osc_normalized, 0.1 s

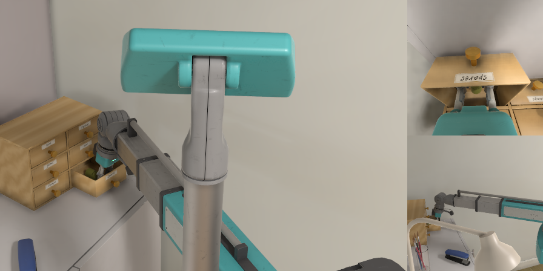R 829 51 826, 20 12 -97, -49 87 0, 17. Camera -711 498 1864, 78 -38 -49, -42 -91 3

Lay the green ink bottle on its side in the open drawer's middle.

[0.001, 0.001, -0.004, 0.000, 0.000, 0.000, -0.09]
